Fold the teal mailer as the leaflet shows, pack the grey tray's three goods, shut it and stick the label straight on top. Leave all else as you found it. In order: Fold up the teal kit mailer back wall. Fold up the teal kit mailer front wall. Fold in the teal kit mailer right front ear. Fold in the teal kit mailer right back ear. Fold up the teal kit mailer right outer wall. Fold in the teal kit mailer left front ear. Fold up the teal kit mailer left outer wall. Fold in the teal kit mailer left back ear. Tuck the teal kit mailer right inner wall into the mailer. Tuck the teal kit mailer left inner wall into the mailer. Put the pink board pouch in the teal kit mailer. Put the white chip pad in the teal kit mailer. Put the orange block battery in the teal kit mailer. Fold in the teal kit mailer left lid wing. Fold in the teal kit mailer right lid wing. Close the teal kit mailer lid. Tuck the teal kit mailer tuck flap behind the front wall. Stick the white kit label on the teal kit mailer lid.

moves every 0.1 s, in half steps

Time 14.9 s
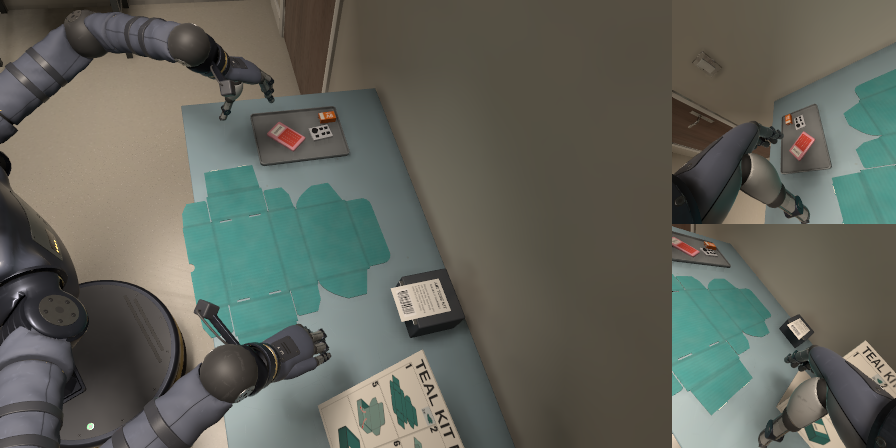C560 R506710302500600500581500558096t515488623i521606624m504606625r487607622l472604602e428678236 L478704437500600500419500442096t515512623i521394624m504394625r487393622l472396602e394687461

hold
R500496500 L500498500
R500490500e500490500 L500490500e500490500
R500480500e500480500 L500480500e500480500
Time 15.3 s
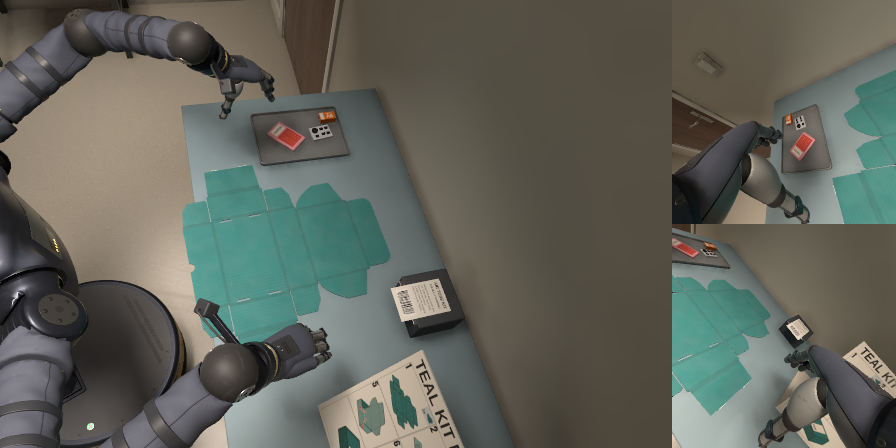C560 R506708302500600500581500558096t515488623i521606624m504606625r487607622l472604602e428677236 L478703437500600500419500442096t515512623i521394624m504394625r487393622l472396602e394686461

R498472500e500468500 L498470500e500470500
R498462500e500462500 L498462500e500462500
R500454500e500458500 L500454500e500456498
R500450500e502458500 L500450500e501454496
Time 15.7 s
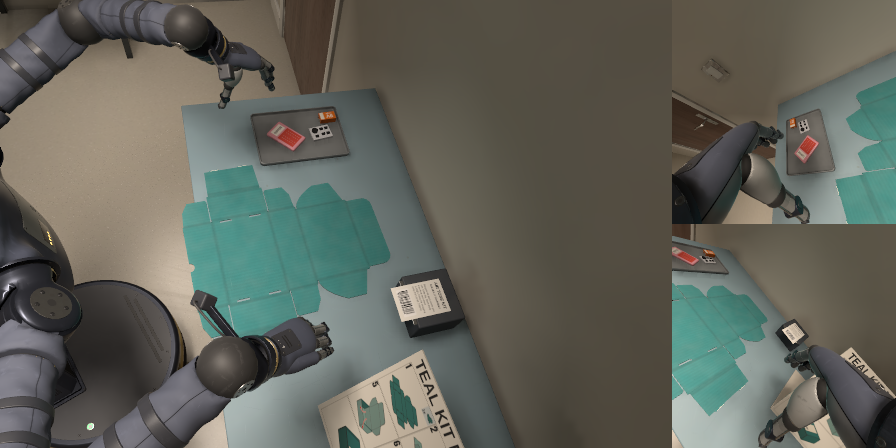C560 R506699301500600500581500558096t515488623i521606624m504606625r487607622l472604602e428669236 L478694437500600500419500442096t515512623i521394624m504394625r487393622l472396602e394678461

R500452500e502458500 L500452500e500456498
R500456502e502458500 L500456500e500458500
R500458502e500458500 L500458500e500460500
R500458500e500460500 L500458500e500460500
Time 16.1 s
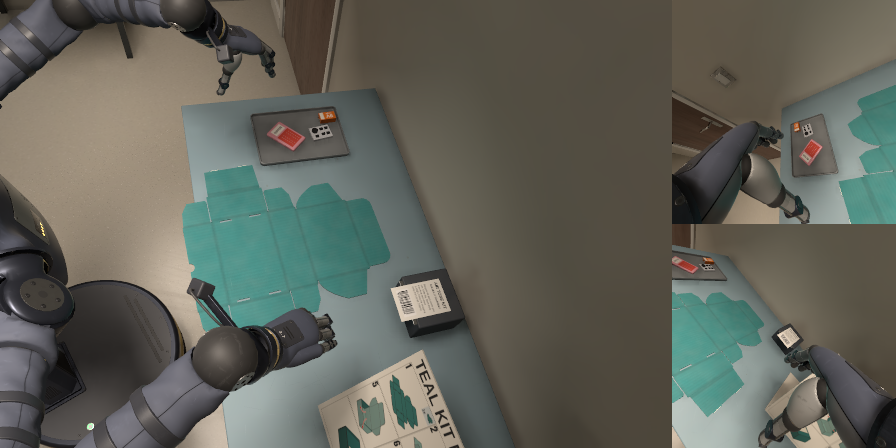C560 R506689302500600500581500558096t515488623i521606624m504606625r487607622l472604602e428660236 L478684437500600500419500442096t515512623i521394624m504394625r487393622l472396602e394669461

R500460500e500460500 L498462500e500460502
R500460500e500458500 L498460500e498458502
R498458500e500458500 L500458502e500458500
R498456500e500458500 L500454502e500458500
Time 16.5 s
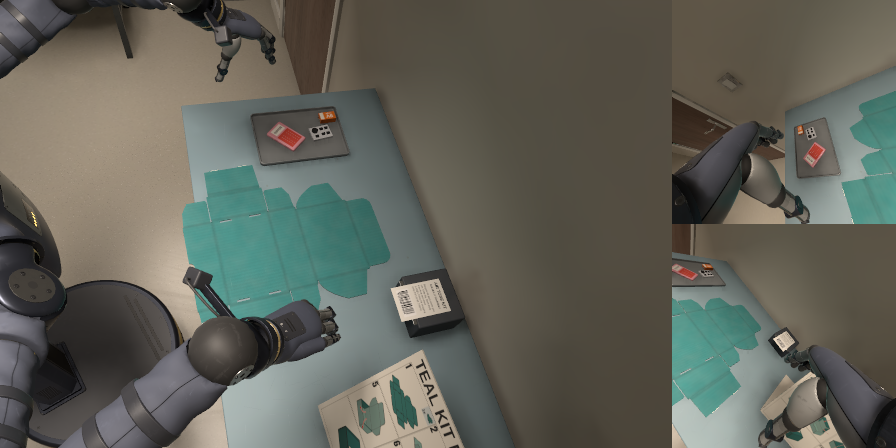C560 R506680301500600500581500558096t515488623i521606624m504606625r487607622l472604602e428651236 L478675437500600500419500442096t515512623i521394624m504394625r487393622l472396602e394660461

R500458500e500458500 L500458500e500458500
R500458500e500458500 L500460500e500458500
R500458500e500458500 L500458500e500458500
R500456500e500458500 L500456500e500458500
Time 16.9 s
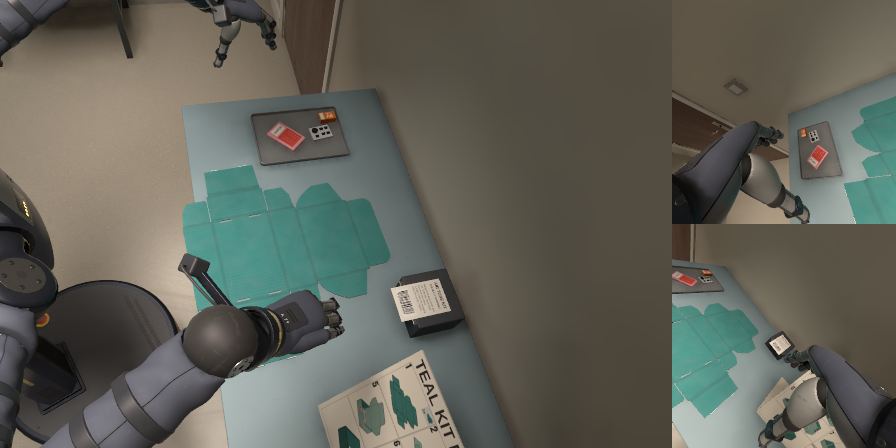C560 R506671301500600500581500558096t515488623i521606624m504606625r487607622l472604602e428642236 L478665437500600500419500442096t515512623i521394624m504394625r487393622l472396602e394651461

R500458500e500458500 L498458500e500458500
R500460502e500458500 L498460500e500458500
R500462500e500458500 L500462500e500460500
R500460500e498460500 L500460500e500460500
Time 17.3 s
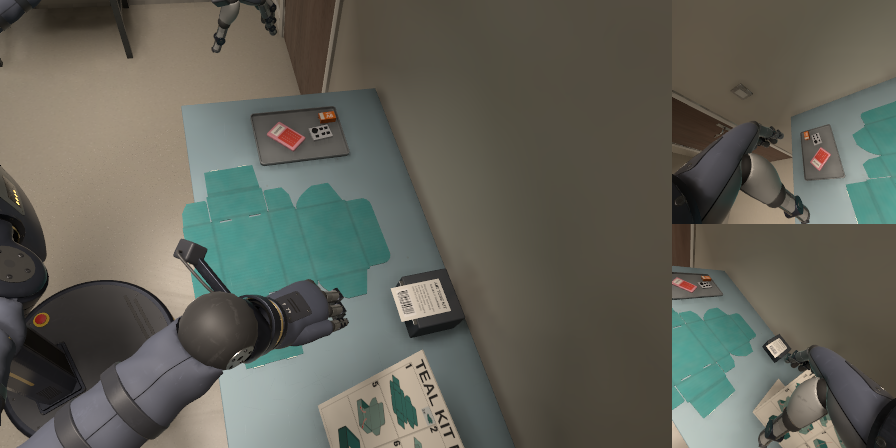C560 R506662301500600500581500558096t515488623i521606624m504606625r487607622l472604602e428633236 L478657437500600500419500442096t515512623i521394624m504394625r487393622l472396602e394641461

R498460500e500462500 L500460500e500462500
R498460500e500462500 L500460500e500462500
R500460500e500460500 L500460500e500460500
R500464500e500460500 L500464500e500462502
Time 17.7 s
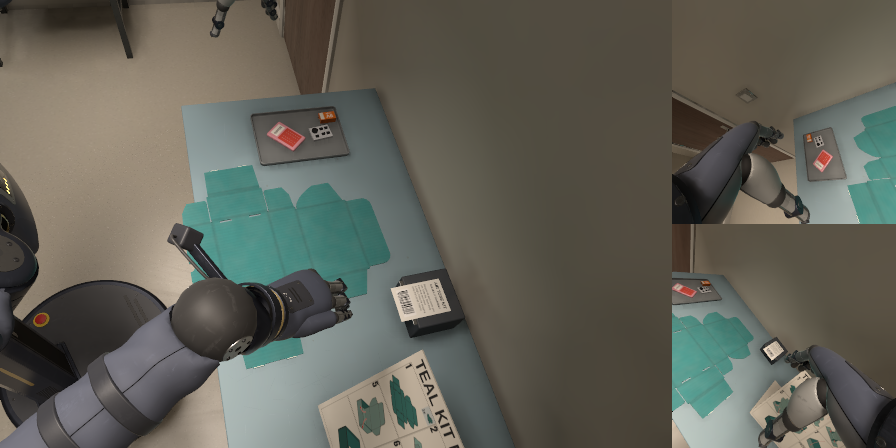C560 R506653301500600500581500558096t515488623i521606624m504606625r487607622l472604602e428624236 L478648437500600500419500442096t515512623i521394624m504394625r487393622l472396602e394633461

R500472502e498460498 L500472502e497466504
R500482502e498472500 L500482502e497476504
R500490500
hold
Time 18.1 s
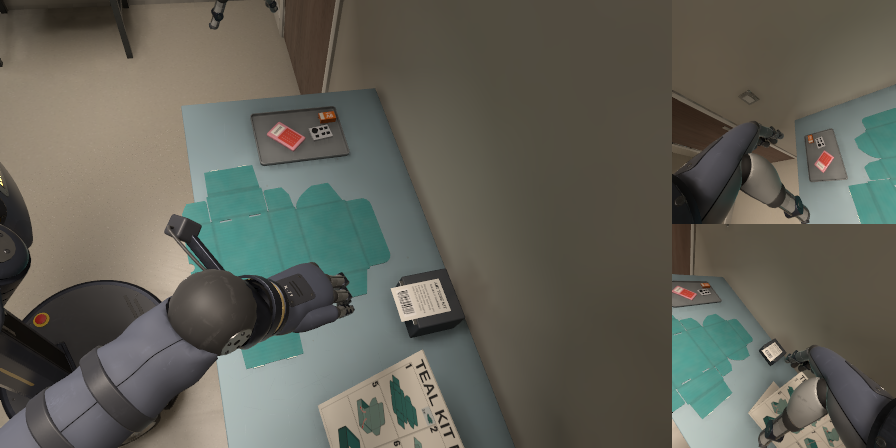C560 R506650302500600500581500558096t515488623i521606624m504606625r487607622l472604602e428618236 L478645437500600500419500442096t515512623i521394624m504394625r487393622l472396602e394628461

hold
hold
hold
L498498500
B501500493
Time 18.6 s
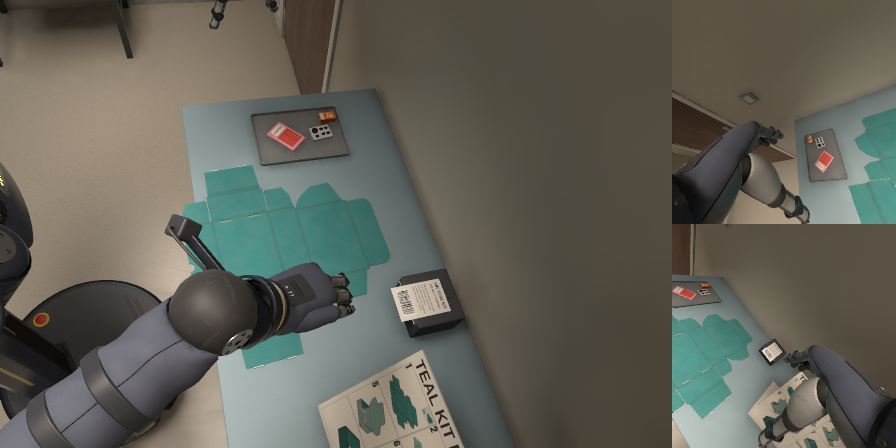C560 R506650301500600500581500558096t515488623i521606624m504606625r487607622l472604602e428618236 L478645437500600500419500442096t515512623i521394624m504394625r487393622l472396602e394628461

B502500479
R500500498 B503500462
R501502494 L503498494 B504500448
L503498492 B505500438
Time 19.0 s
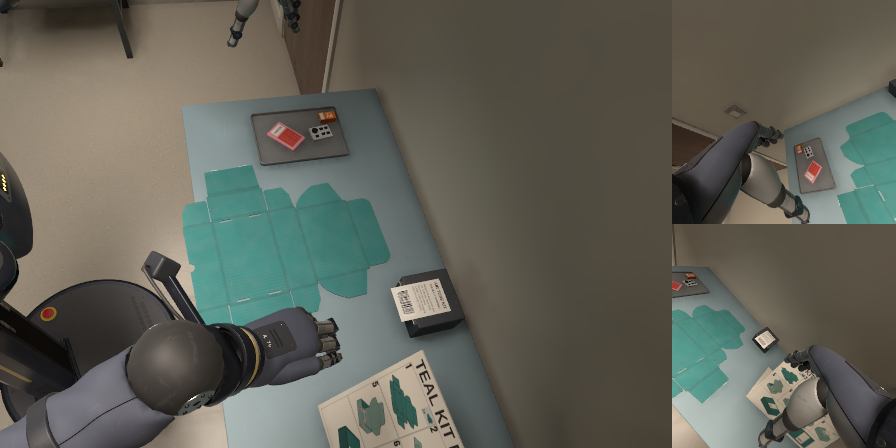C560 R501650284500600500588500548096t515488623i521606624m504606625r487607622l472604602e417618230 L490645422500600500412500452096t515512623i521394624m504394625r487393622l472396602e406628458

R498500494 B505500433
R498498498 B505500434
B505500439
B505500449
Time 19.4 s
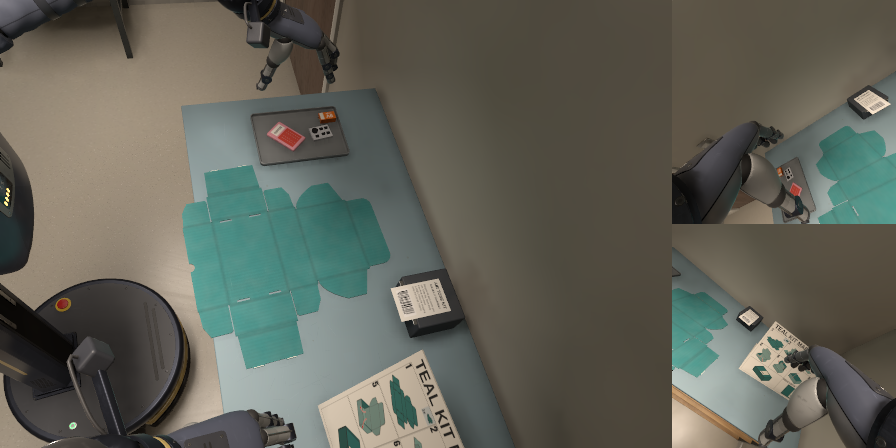C560 R488650259500600500595500530096t515488623i521606624m504606625r487607622l472604602e396618222 L504645397500600500405500470096t515512623i521394624m504394625r487393622l472396602e429628447

B503500463
R501500504 B502500480
L499500504
R501498506 L497500507
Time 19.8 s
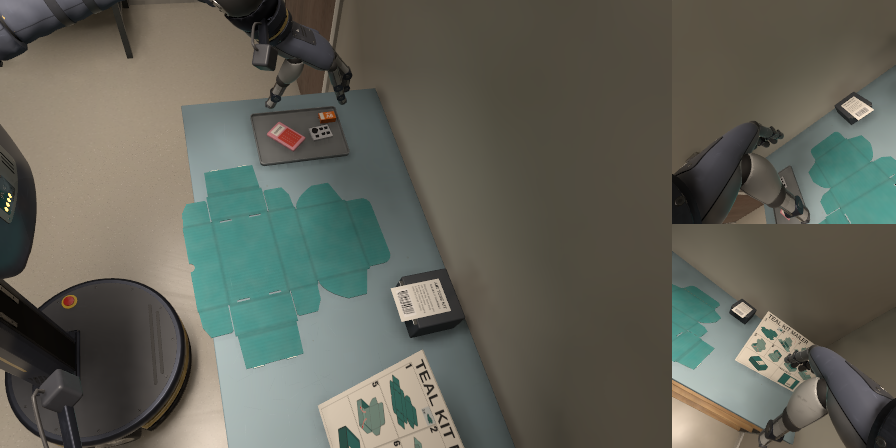C560 R484650253500600500597500525096t515488623i521606624m504606625r487607622l472604602e387618220 L508645389500600500403500475096t515512623i521394624m504394625r487393622l472396602e438628442

hold
hold
hold
hold
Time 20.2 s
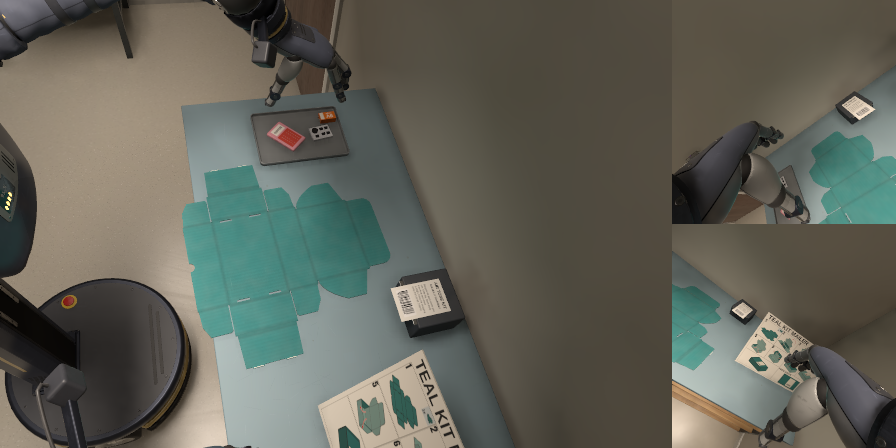C560 R485650253500600500597500525096t515488623i521606624m504606625r487607622l472604602e388618220 L507645390500600500403500475096t515512623i521394624m504394625r487393622l472396602e437628443

E509503
E532512
E562523
E585532
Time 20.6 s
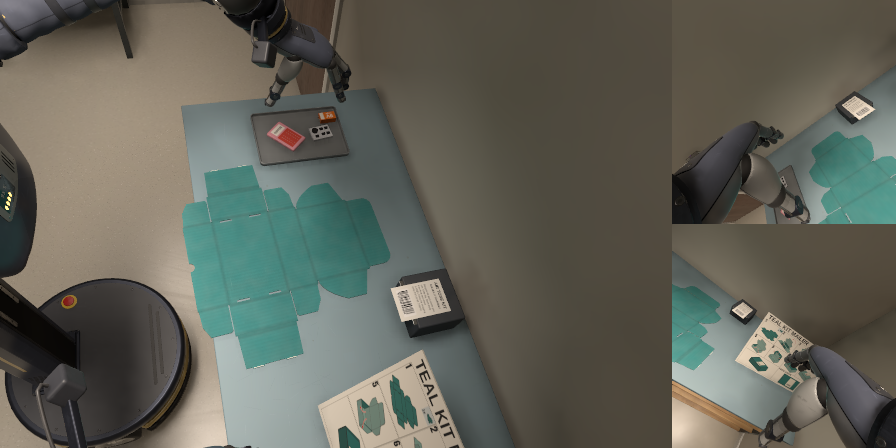C560 R485650254500600500597500525096t515488623i521606624m504606625r487607622l472604602e388618220 L507645390500600500403500475096t515512623i521394624m504394625r487393622l472396602e437628443

E588533
E568525
hold
hold
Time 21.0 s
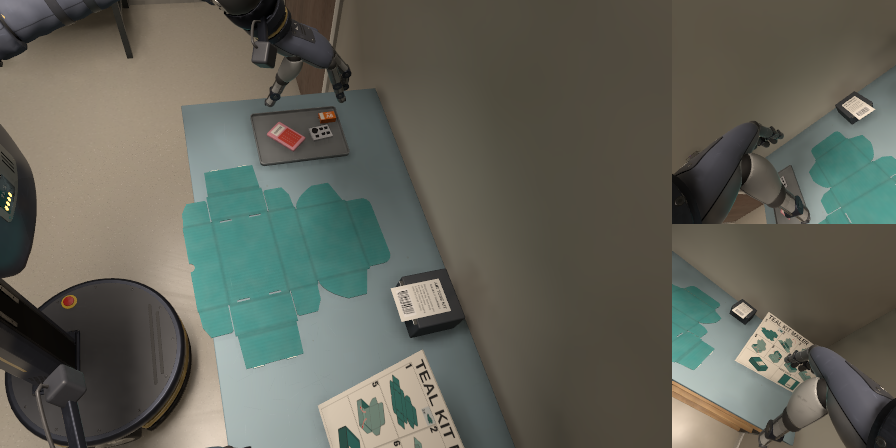C560 R485650254500600500597500525096t515488623i521606624m504606625r487607622l472604602e388618220 L507645390500600500403500475096t515512623i521394624m504394625r487393622l472396602e437628443

hold
hold
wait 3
Rt505503501i500503499
Rt534524502i501513494m500508499r500503499
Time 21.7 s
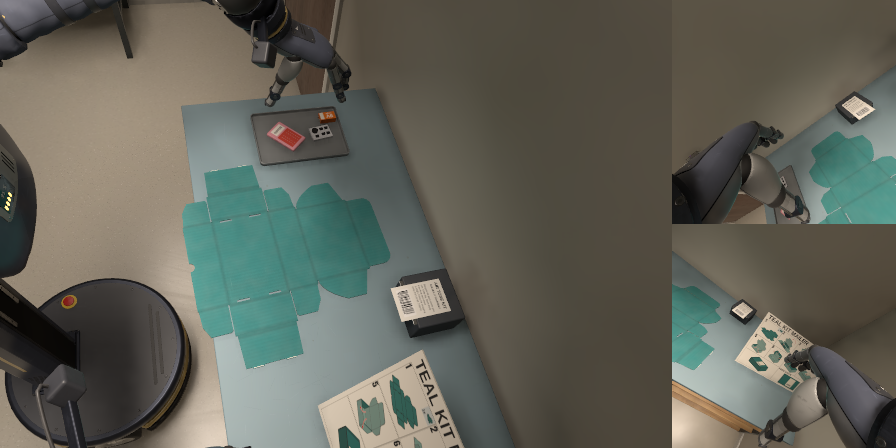C560 R485650254500600500597500525096t516489623i521606624m504606625r487607622l472604602e388618220 L507645390500600500403500475096t515512623i521394624m504394625r487393622l472396602e437628443

Rt557554489i503522488m500522494r499512496l498504497
Rt552579468i505531477m500535486r497524488l494507495
Rt513587454i504523481m500531484r496527484l491513489
Rt484564462m501520487r497519487l491515486
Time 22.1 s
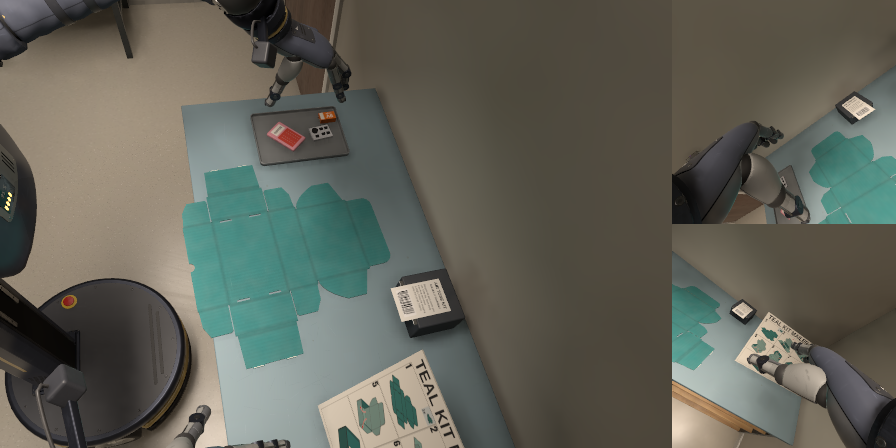C560 R485650254500600500597500525054t580569594i525635606m504641613r485630611l467609599e388618220 L507645390500600500403500475096t515512623i521394624m504394625r487393622l472396602e437628443

Ri501506493m501511490r498510492l494511489
Rm500507493r499508492
Rt494504498i501504495l498504496
Ri501504495l498505494 Lt505497501i500497499m500499500
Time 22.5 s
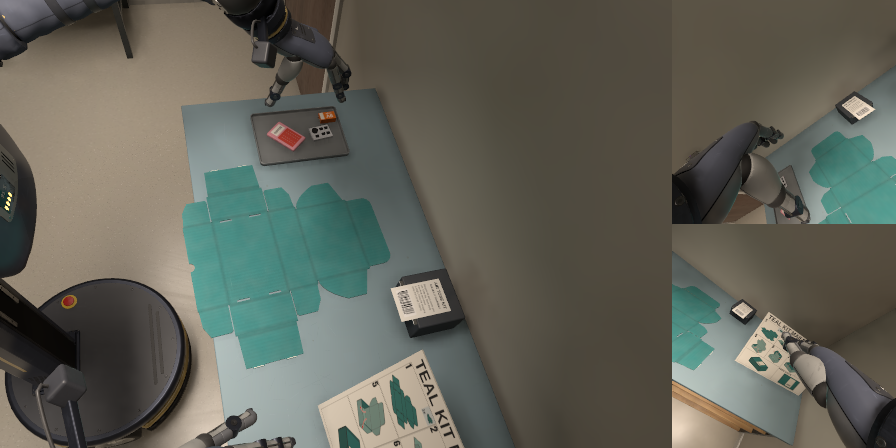C560 R485650254500600500597500525029t558603575i526638603m504653602r483644599l461618591e388618220 L507645390500600500403500475096t515512623i521394624m504394625r487393622l472396602e437628443

Lt534476501i501487494m500492499r500497499
Lt556446489i503478488m500478495r499488496l498496497
Lt551421468i505469477m500465486r497476488l494493495
Rl500502497 Lt514414454i504475480m500469484r496473484l491487489
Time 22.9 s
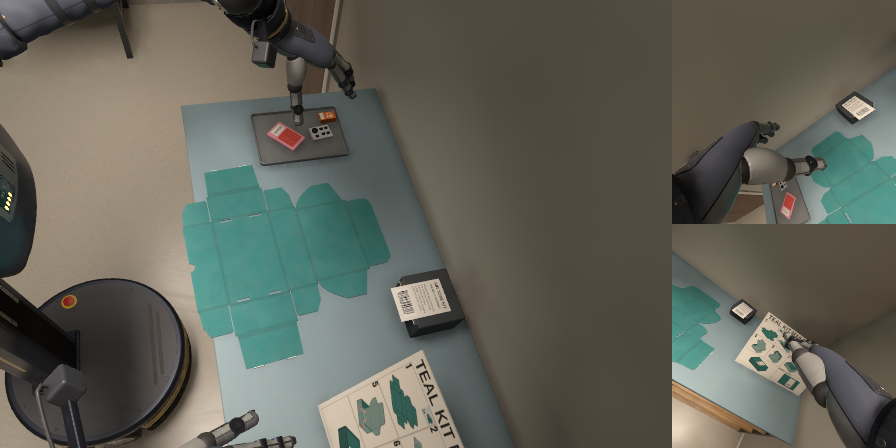C560 R485650254500600500597500525028t556604574i526639602m504654602r483645598l460621588e388618220 L507645390500600500403500475075t572461613i524372612m504370620r486380617l470394601e437628443

Lt485436462m500481487l491485486
Lt479465478i501494494m500490491r498490492l494489489
Lt487488493i501500499m501496496r499496496l497495494
Lt496502505i502505505m501523515r500508506l498498498
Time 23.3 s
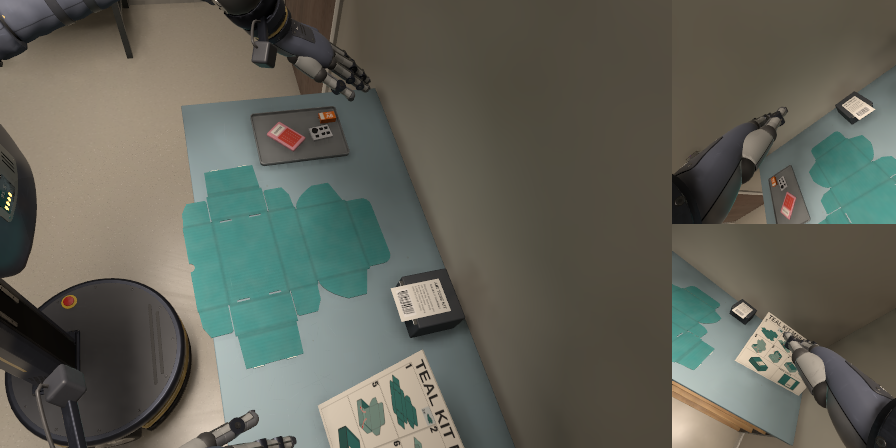C560 R485650254500600500597500525028t556604574i526639602m504654602r483645598l461621588e388618220 L507645390500600500403500475028t559397574i526359600m504349605r483360603l462382591e437628443

Lt493512514i502516514m501580516r503554519l502521512
Lt486518517i502523517m501605476r506595493l510563507
Lt477518513i502519512m501576441r506586452l516578475
Li501511506r503543439l512552453
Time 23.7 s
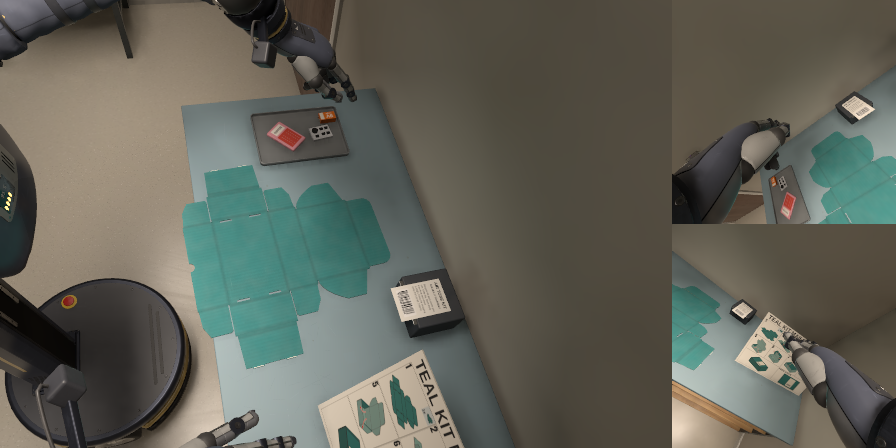C560 R485650254500600500597500525028t556604574i526639602m504654602r483645598l461621588e388618220 L507645390500600500403500475000t543414593i529381617m505458589r489456597l470447597e437628443

Lt490507502i500509504l507516459
Lm500500493l502500482
Lt500503501
R503518511500496500500 L493520511500504500500t500502500r500500499l501499498
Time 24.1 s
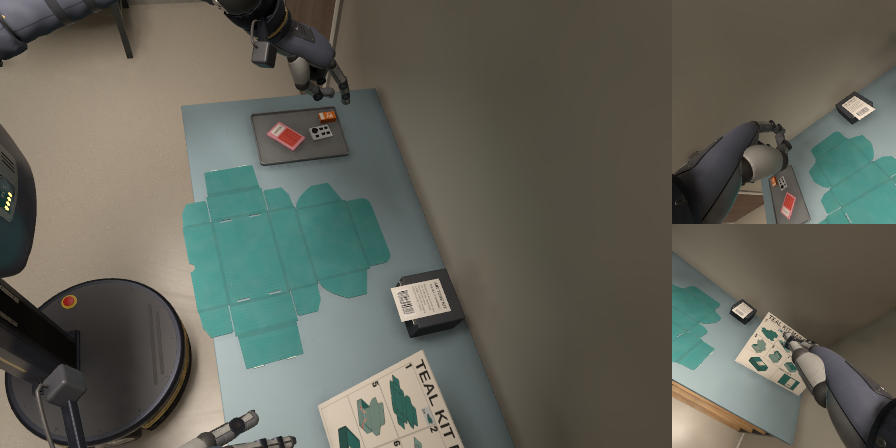C560 R485650254500600500597500525028t556604574i526639602m504654602r483645598l461621588e388618220 L507645390500600500403500475000t533421595i529390621m506460564r490462559l478463556e437628443

R508552527498486501500 L480556528500512498500t500501500
R512576540497480503500 L473582543499518498500
R515582547497478503500 L470588546499518498500
R515582547498478501500 L470588546499518498500
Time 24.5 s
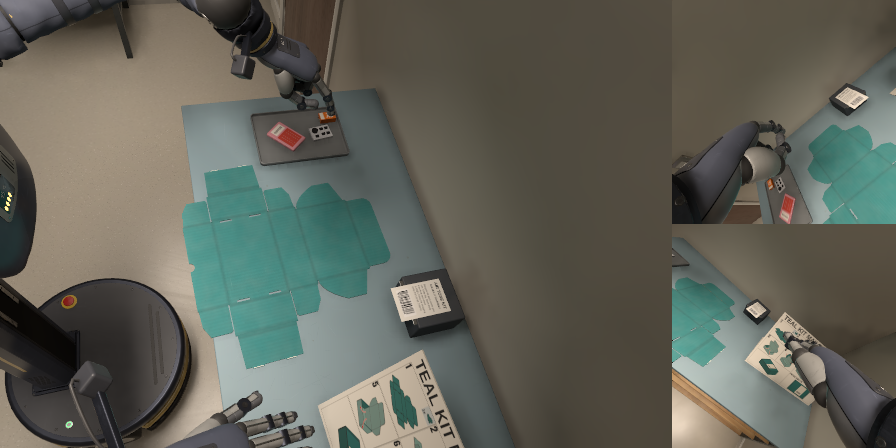C560 R487665261498600498593503537028t556604574i526639602m504654602r483645598l461621588e394623219 L502660397502600500401502486000t533422595i529390621m506460564r490462559l478462555e432639456

R514582543498478501500 L469588542500520498500e451556564
R514584541499478504500 L469588540500520498500e448550557
R516584543499478504500 L471588540500520500500e443550554
R518584544498478501500e555548495 L473588543498518500500e442550551
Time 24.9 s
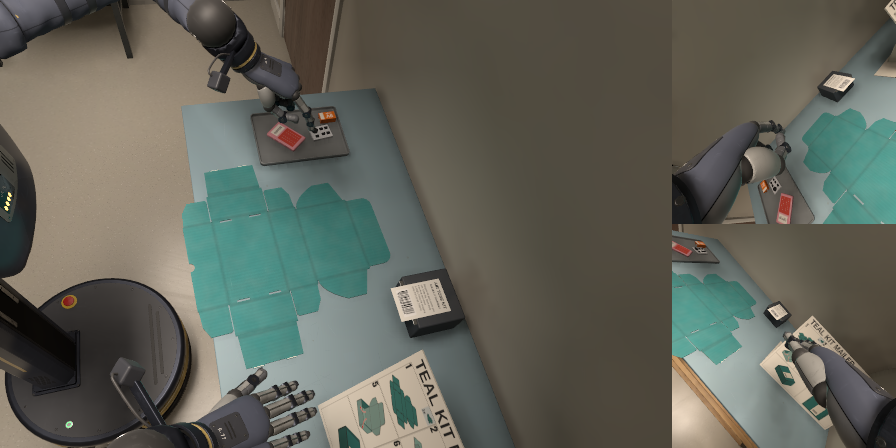C560 R490683270496600497585506552028t556604574i526639602m504654602r483645598l461621588e405631217 L496679406503600500400503501000t533422595i529390621m506460564r490462559l478462555e420651469

R519582546498478501500 L472588544499518498500e437548544
R519580546498480501500 L472588544499520498500e434542541
R519582546498480501500 L471590542500520498500e435538535
R520582544498478501500 L471588542500518498500e437534529
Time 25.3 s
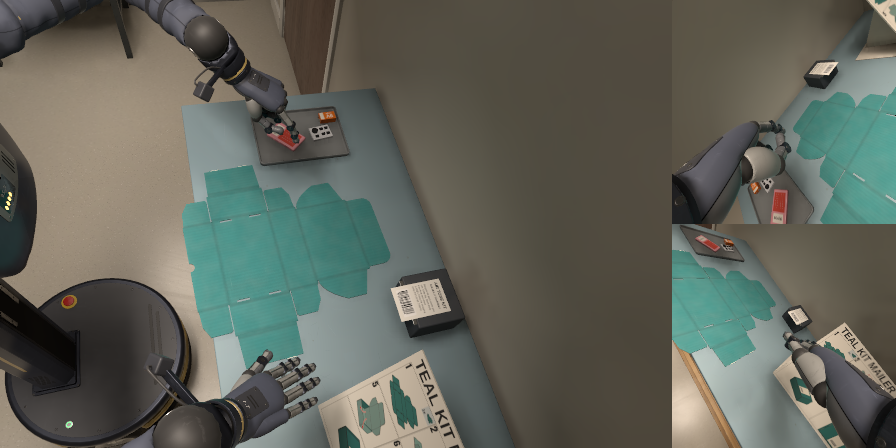C560 R494701280495600494576508565028t556604574i526639602m504654602r483645598l461621588e417646217 L490699416505600499401505515000t533422595i529390621m506460564r490462559l478462555e406660477

R522582545498478501500 L473588541499518498500e438528525
R521582547498478501500 L475590543499520498500
R523582549497478503500 L475590543500520498500
R523582549497478503500 L475588543500518498500
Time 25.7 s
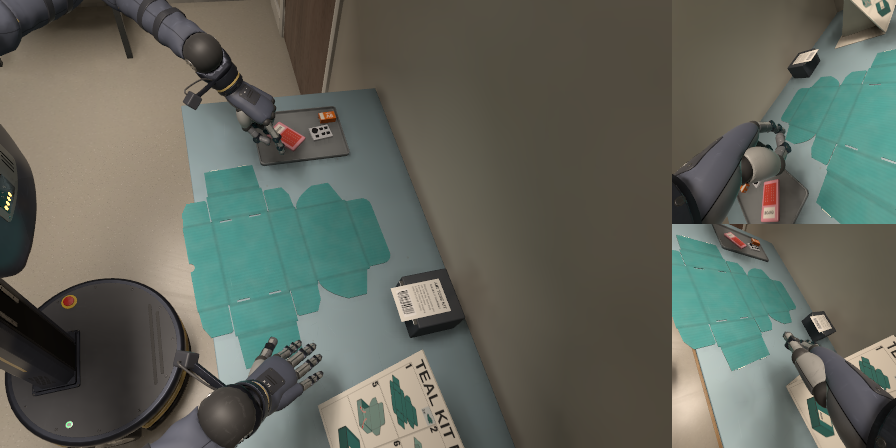C560 R499719290494599491563511577028t556604574i526639602m504654602r483645598l461621588e428665223 L484718425506600498405506530000t533422595i529390621m506460564r490462559l478462555e394666482

R524582550498478501500 L475588543499518498500
R523582547498480501500 L475590541499518498500
R523582547498480501500 L476590539499518498500
R519584538500484502500 L480588530500514498500
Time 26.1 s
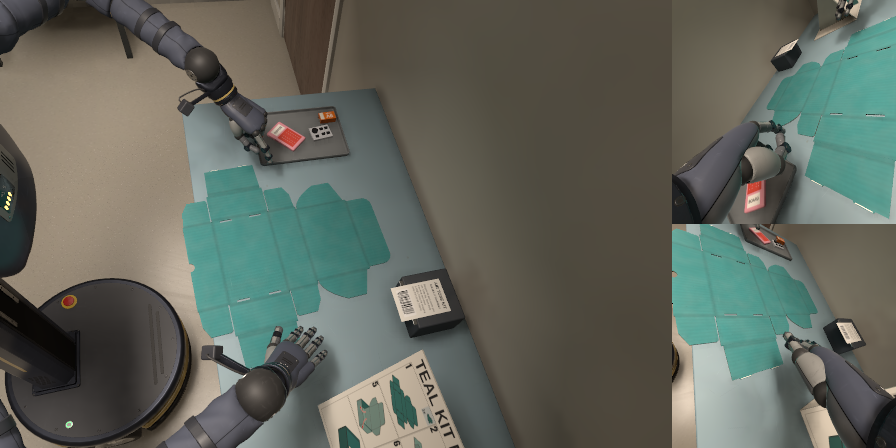C560 R504737300493599488550514585028t556604574i526639602m504654602r483645598l461621588e437682233 L479737434507600496410508542000t533422595i529390621m506460564r490462559l478462555e386670483

R512586524500490500500 L489586518500508498500
R504570509 L494568507e510518492
R500542502500498498500 L498540501500502500500e510510494
R500522500 L500520500e505506497
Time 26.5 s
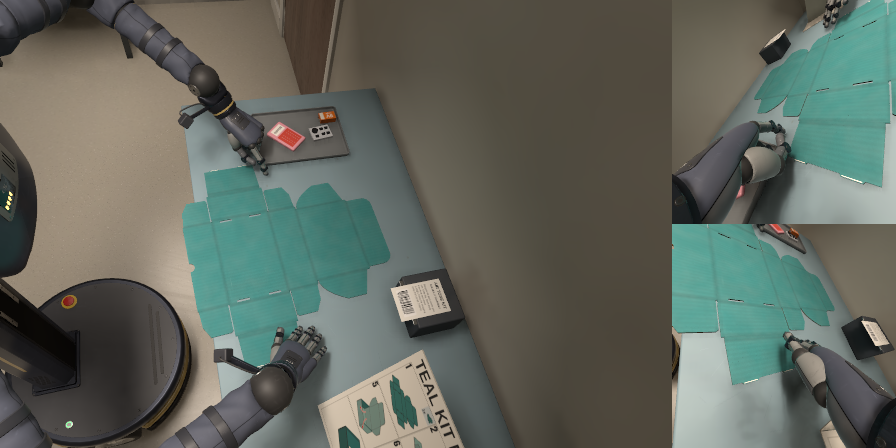C560 R506752304493599488546514588028t556604574i526639602m504654602r483645598l461621588e439689239 L477752436508600496412509546000t533422595i529390621m506460564r490462559l478462555e387674482

R500516500 L499516498
R498512501 L500512500
Ri500503496
R500506500i501503496
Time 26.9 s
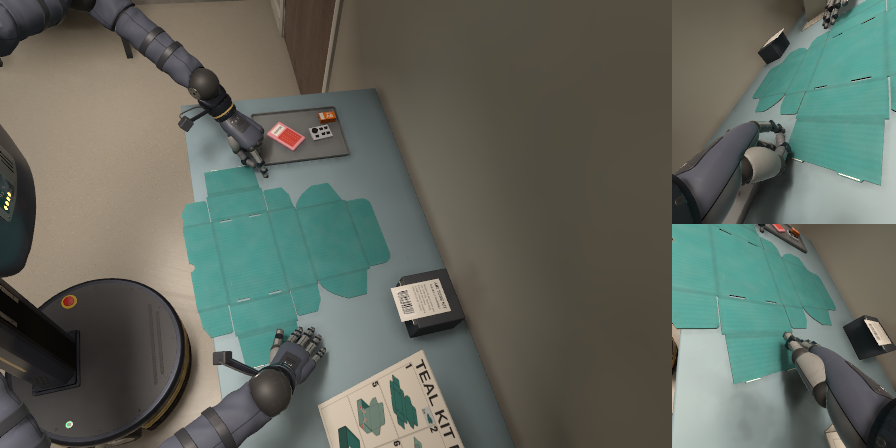C560 R506754304494599489546513588029t556604574i526640601m504654601r483645598l461621588e438690239 L477754436508600496412509546000t533422595i529390621m506460564r490462559l478462555e388675482

R500504500i501504495m501499501
hold
Ri501504495 Le497510497
Ri501503495 Li499501500e489526493
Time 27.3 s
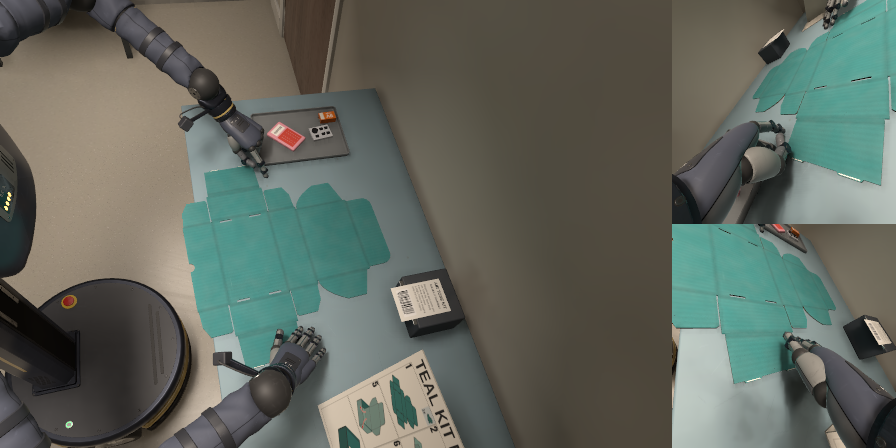C560 R506754304494599489546513588030t556604574i526642599m504654601r483645598l461621588e438690239 L477754436509600496412510546000t533422595i529390621m506460564r490462559l478462555e387676481

Ri501504495 Le484536492
Ri500502497m501498502 L500504500e480542489
Ri500502497 Li499501501e481544485
Ri500502498 Li500502501e482542483
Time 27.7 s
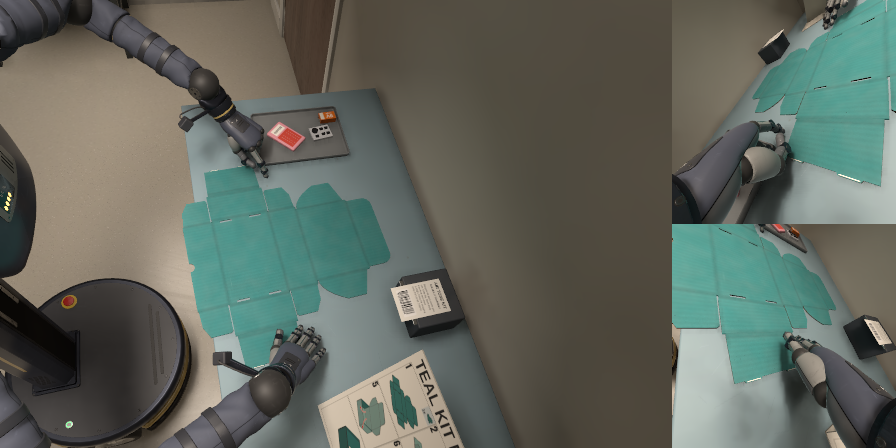C560 R506754304494599489546513588030t556604574i527643598m504654601r483645598l461621588e438690239 L477754436508600496412510546000t533422595i528390621m506460564r490462559l478462555e383684479

Ri500502498m501498503 Li500501501e482544481
Ri500502497 Le483546479
Le484548475
Le485550471
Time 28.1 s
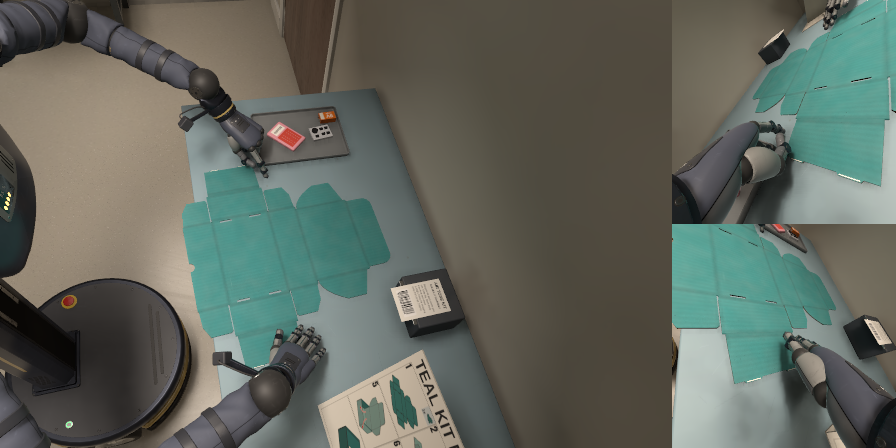C560 R506754304494599489546513588031t556604574i527643597m504654601r483645598l461621588e438690239 L477754436509600495412510546000t533422595i529390622m506460564r490462559l478462555e379693475

Ri500501498m501498502 Le486552467
Le487552462
Ri500501498 Le488554458
Ri501502497m501497503 Le492554452
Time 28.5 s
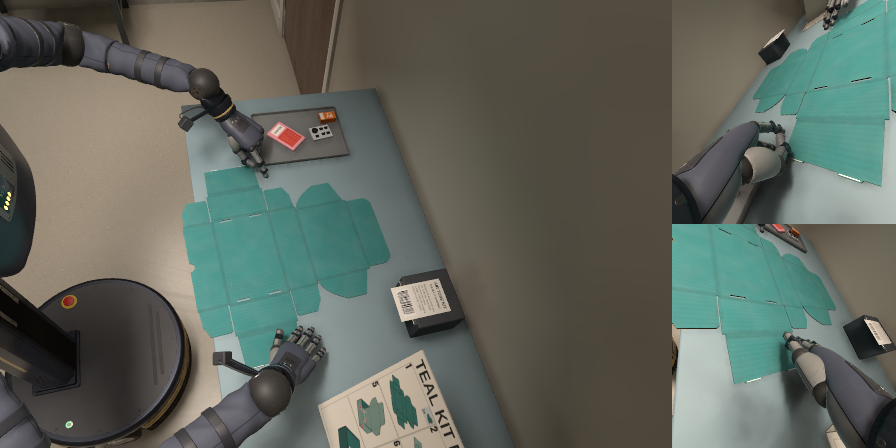C560 R506754304494599489546513588030t556604574i526642599m504654601r483645598l461621588e438690239 L477754436509600495412510546000t533422595i529390622m506460564r490462559l478462555e376704467

Ri500501499 Le494554449
Ri501502497 Le498552444
Ri500499500 Li500501500e500548442
Ri500502497
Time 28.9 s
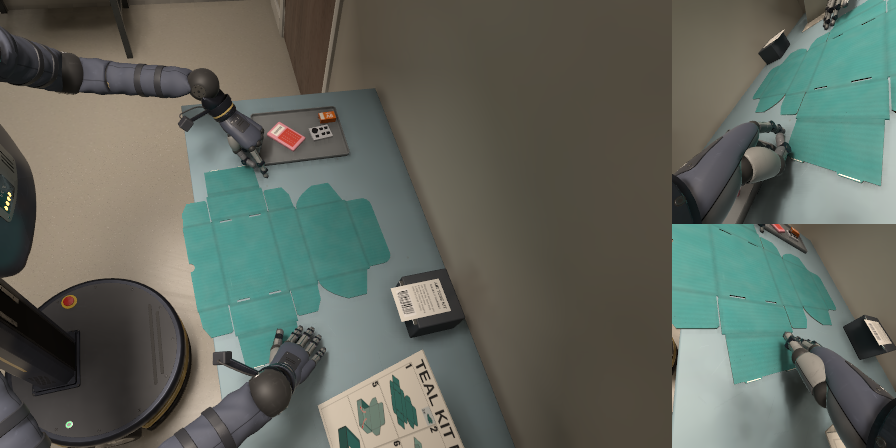C560 R506754304494599489546513588029t556604574i526641600m504654601r483645598l461621588e438690239 L477754436509599495412510546000t533422595i529390621m506460564r490462559l478462555e374715456

Ri500502497
hold
Ri501503496
Rm502497503
R497502497i501503495 L494504499
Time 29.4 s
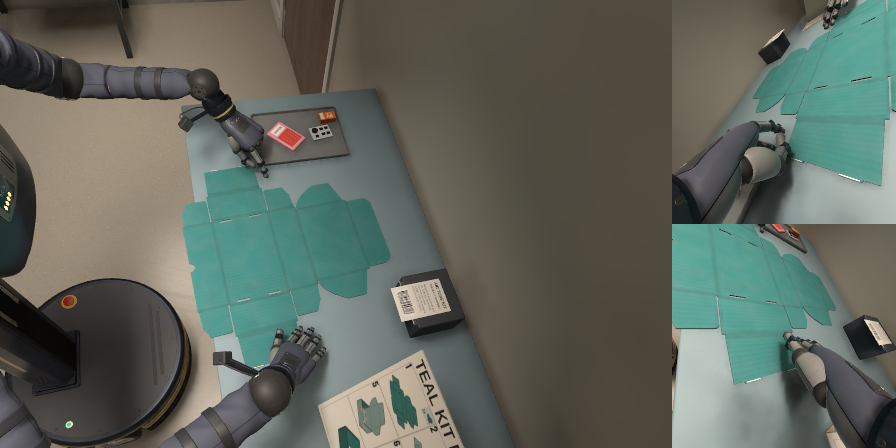C560 R506754304494599489546513588029t556604574i527642599m504653601r483645598l461621588e438690239 L477754436509600496412510546000t533422595i529390621m506460564r490462559l478462555e375716455

R482500491i501503495m501497504 L481502493i500502501
R463498491498500501500i501503495m501496505 L467500494
R447498505498502501500i500502495m501497504 L455498507501502502500
R437500521i500501497 L450500524501504502500e457490516
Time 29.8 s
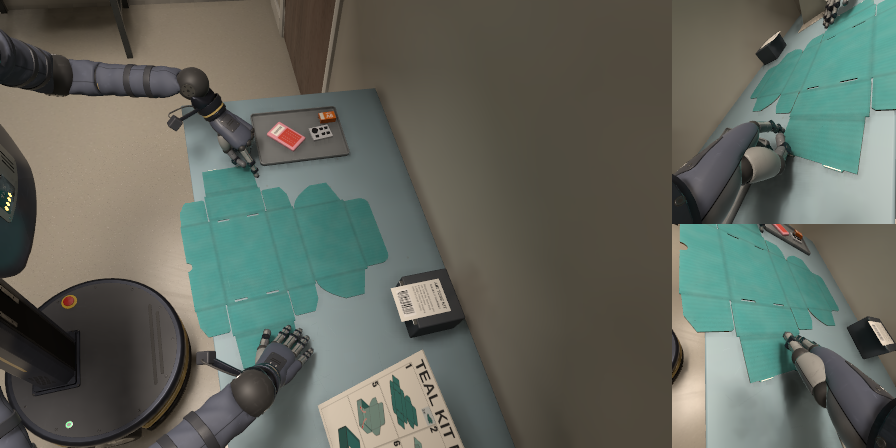C560 R497754304494599489547513587030t556604574i527644596m504653603r483645598l461621588e435688235 L470754436508600496412509547000t533422595i529389621m506460564r490462559l478462555e369715456

R433500528498504501500i500500499 L452502533500504500500i500504501
R433500528i500500501 L454502534500504500500
R433502528500502502500 L452500533500504502500
R438502523500502502500 L456500526500504502500
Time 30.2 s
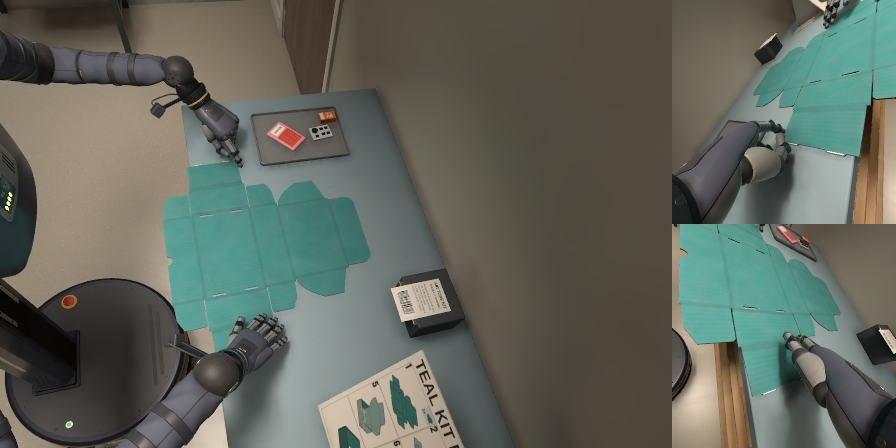C560 R483754310493599489550513586030t556604574i527644597m504653603r483645598l461621588e430687232 L460754443508600495413509549000t533422595i529391621m506460564r490462559l478462555e359711460

R456502511m502498502 L468502512
R475502502 L481502501
L492502498i500502501
hold
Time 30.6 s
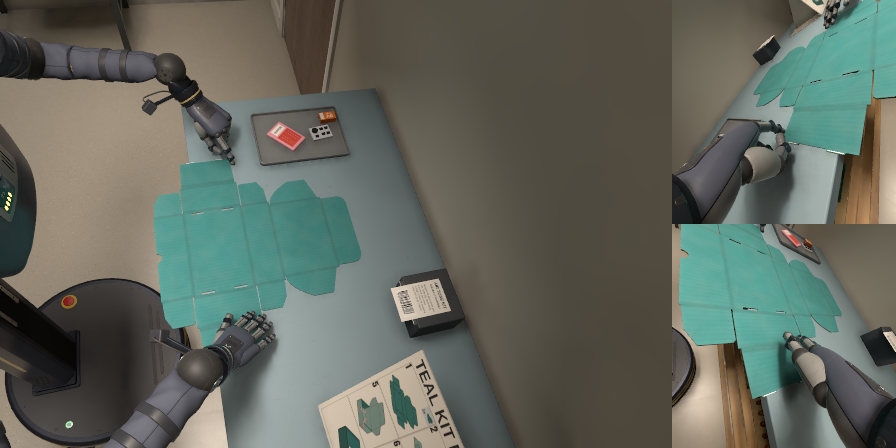C560 R479754311493599488550513586030t556604574i527643597m504653602r483645598l461621588e428686230 L456754444508600495414510550000t533422595i528391621m506460564r490462559l478462555e354709461

R498500500m502498502
R498500500
Li501501501
Le502474525
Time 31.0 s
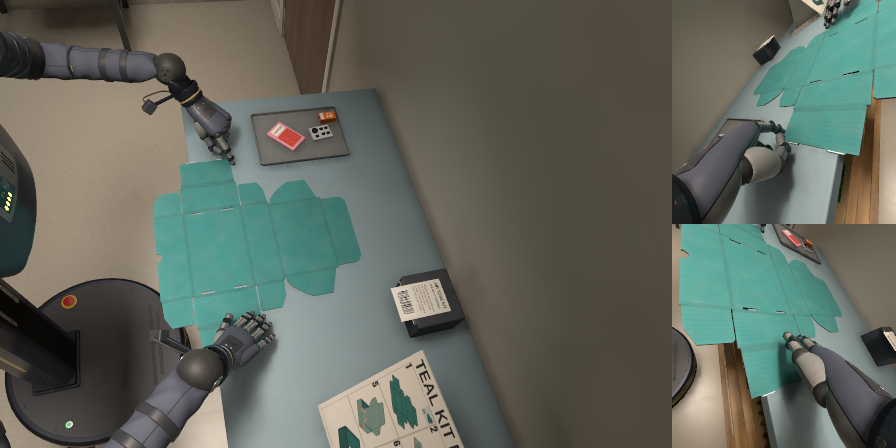C560 R478754311493599488550514586030t556604574i527643597m505653602r483645598l461621588e428686230 L456754444508600495414510550000t533422595i529391622m506460564r490462559l478462555e354709461

Le503452546
Li501500500e506446549
Le509448544
R500502500500500500500 Li501500500e512448540
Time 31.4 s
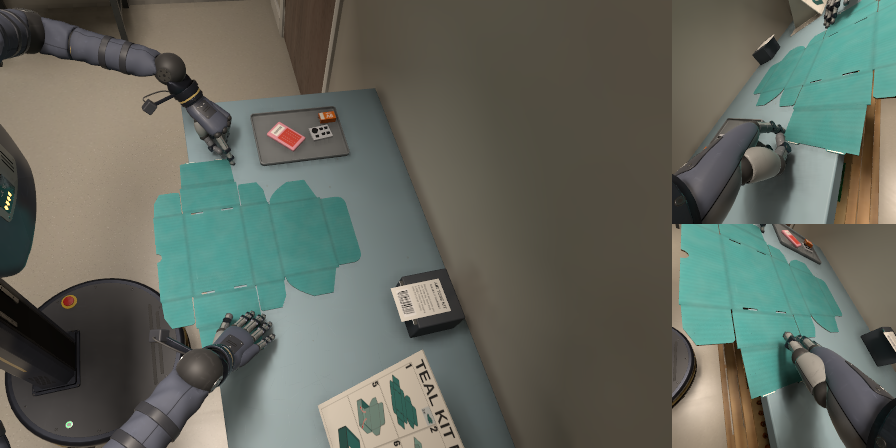C560 R478753311493599488550513586030t556604574i527643597m505653602r483645598l461621588e428686230 L456754444508600495414509550000t533422595i529390622m506460564r490462559l478462555e355699471

L498502500e511458530
Le507480514
Rm501499502 Li500501500
R500500500
